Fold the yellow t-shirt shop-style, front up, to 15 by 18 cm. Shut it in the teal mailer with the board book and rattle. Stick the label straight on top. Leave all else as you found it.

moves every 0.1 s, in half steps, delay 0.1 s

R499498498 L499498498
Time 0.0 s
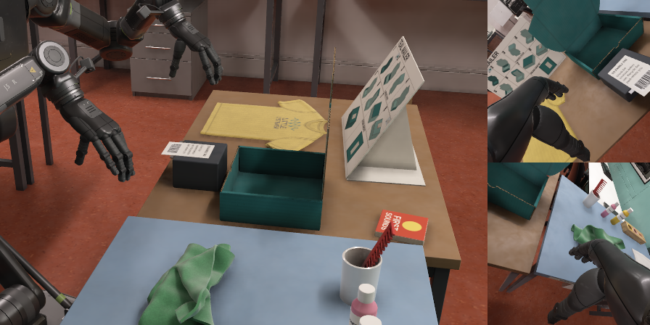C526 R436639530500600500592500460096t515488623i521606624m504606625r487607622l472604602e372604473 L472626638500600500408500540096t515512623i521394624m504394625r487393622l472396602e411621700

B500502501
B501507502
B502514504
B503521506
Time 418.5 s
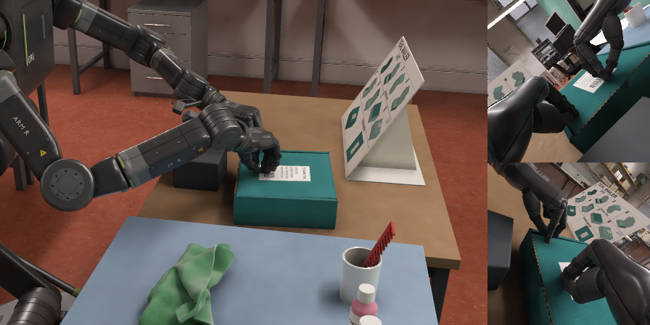C526 R512656568515595527559470575000t509543621i521548625m504552627r488551622l472553609e424639507 L512657596545586475425551541000t514451622i523452625m506449625r490458559l478459553e434621687

R516508479
R522510482
R524510488 Lt502492497
R525508493
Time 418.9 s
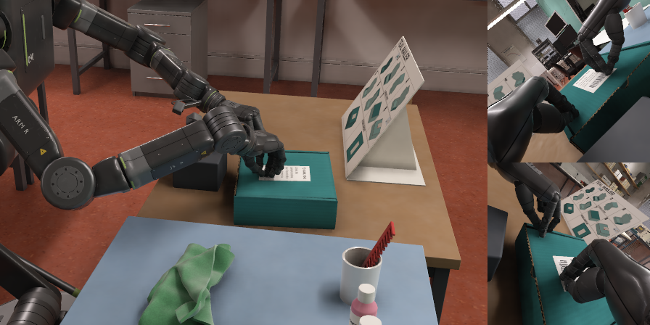C526 R515656565515595527559470575000t509543621i521548625m504551626r488551622l472553609e426637507 L512657596545586476425551541000t514451622i523452625m506449625r490458559l478459553e434621687

R526508494t500500499m500498499 Lr500500499
R526510494 Lt502493497
R526510494m500499500
R527508496
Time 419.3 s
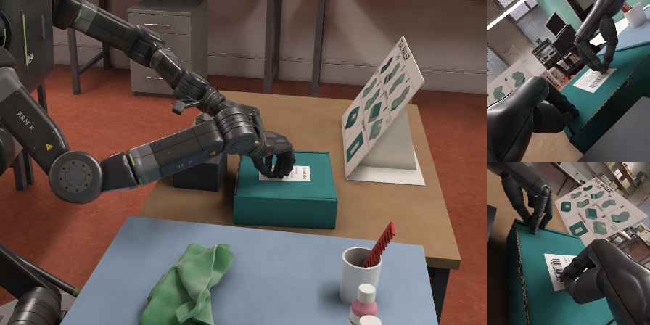C526 R520656564515595526559470575000t509542620i521548625m504551625r488551622l472553609e429635509 L512657596545586476425551541000t514451622i523452625m506449625r490458558l478459553e434621687

R529508497
R529510497 Lt502492497
R527510496 Li498505497
R526510497t500500499
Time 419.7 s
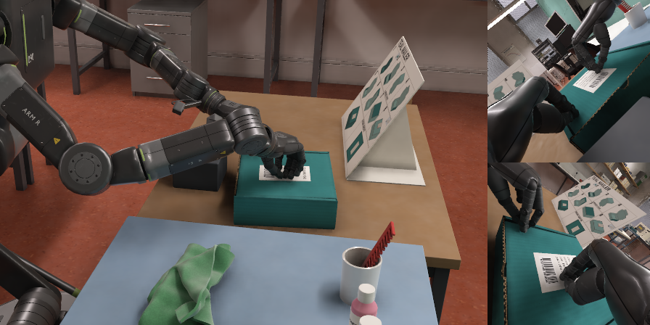C526 R525656563515595526559470575000t509542620i521548625m504550625r488551622l472553609e433632512 L512657596545586476425551541000t514451622i523452625m506449625r490458558l478459552e434621687

R527510499m499501501 Lt502493497
R527510499
R524510498t500501500
R524510501 Lt502492496
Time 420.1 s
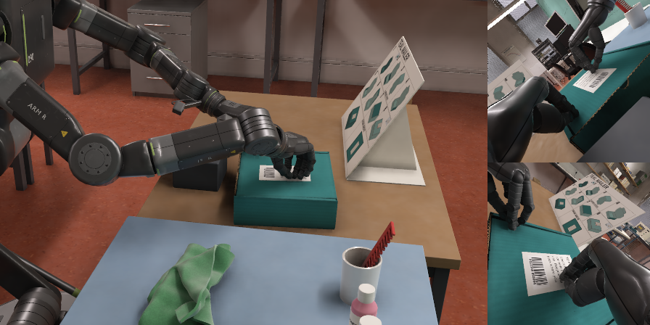C526 R531656563515595526559470575000t509541620i521548625m503549625r488551622l472553609e437628515 L512657596545586476425551541000t514451622i523452625m506449625r490458558l478459552e434621687

R522510502t500501500
R521510506 Lt502491496m500508496
R518510513 Lt503489495i498506497m500509496
R513510520
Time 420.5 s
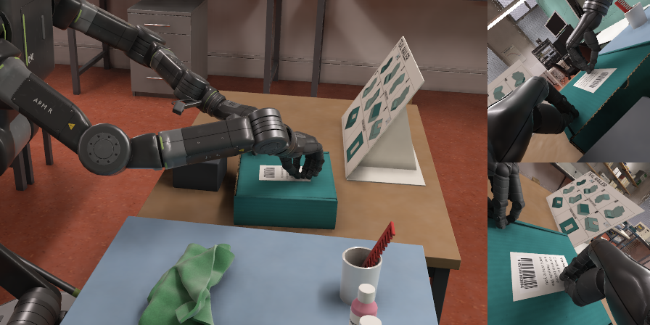C526 R535656564515595526560470575000t510540620i521548625m503549624r488551622l472553609e441624518 L512657596545586476425551541000t514451622i523452625m506449625r490458558l478459552e434621687

R507510525 Lt502489496m499508496
R503508529 Lt502490496i498505497
R501508530m500503502 Lt502491496
R500510528
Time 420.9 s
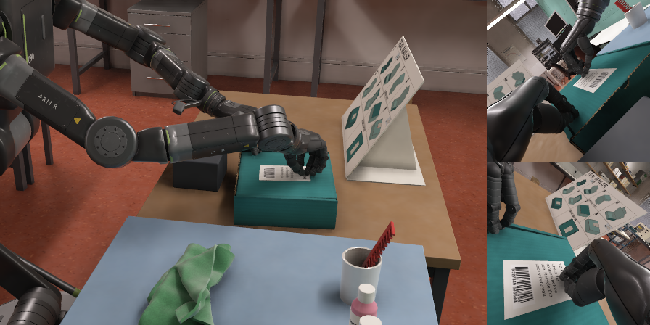C526 R537656568515595526560470575000t510540620i521548625m503549625r488551622l472553609e443622521 L512657596545586476425551541000t514451622i523452625m506449625r490458558l478459552e434621687

R500508528t500500499 Lt503490495
R496508527 Lt503488495i498507497m500509496
R490508523 Lt503487495r500500499l501500499
R485508520
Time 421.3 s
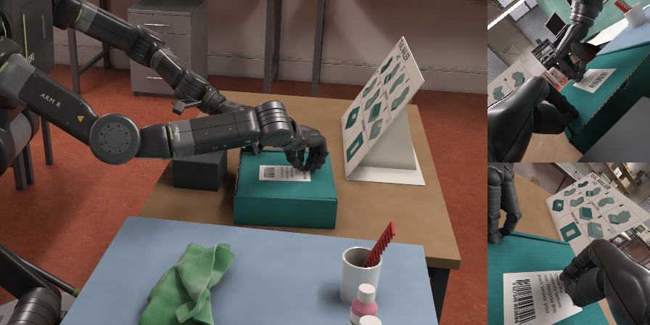C526 R538656573515595526560470575000t510540619i521548625m503550625r488551622l472553609e444622524 L512657596545586475425551542000t514451622i523452625m506449625r490458558l478459552e434621687

R478508515t500501500 Lt502490496i499506497m499508496
R475508510t500510497i500495498m500499500 Lt502493497i499504498m499507497
R473508504t502519492i499490495m500495498 Lt501495498i499503498m499506497r500500501l500500501
R474508503t502522490i499488494m500493497 Lt501497499i498502499m499505498l500500502
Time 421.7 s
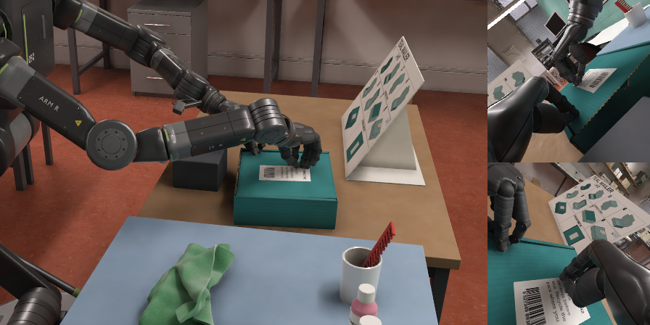C526 R534656577515595526559470575000t509543619i521546624m503551626r488551622l472553609e440627523 L512657596545586475425551541000t515451622i524452625m507449625r490458557l479459552e434621687

R474508503t502512495i499494497m501495498 Lt501496499r500500502
R474510503t501501500i501502501m502495498 Lt502494497i498504498m499506497
R473510501t501493503i502507503m502497499 Lt502492496i498505497m500508496
R471508503 Lt502491496r500500499
